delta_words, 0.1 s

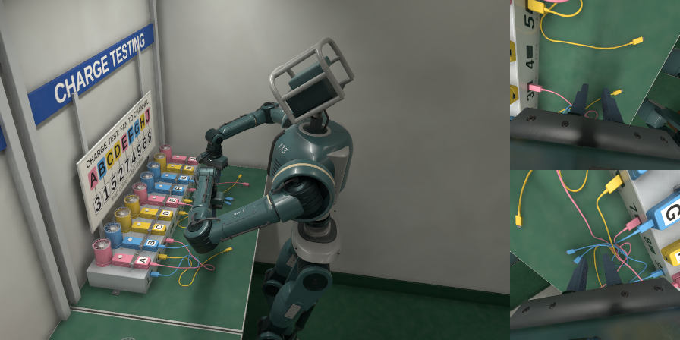R -122 949 1421, 0 100 1, -88 -1 48, 28. L -116 949 1141, 2 100 6, 100 -2 -8, 25. Base. Camera 1068, 3 53 85, 100 -6 0

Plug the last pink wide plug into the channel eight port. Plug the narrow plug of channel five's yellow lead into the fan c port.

R right 33 away 30 ccw 26 L right 39 down 5 away 43 tipnear 2 cw 26 tipleft 1
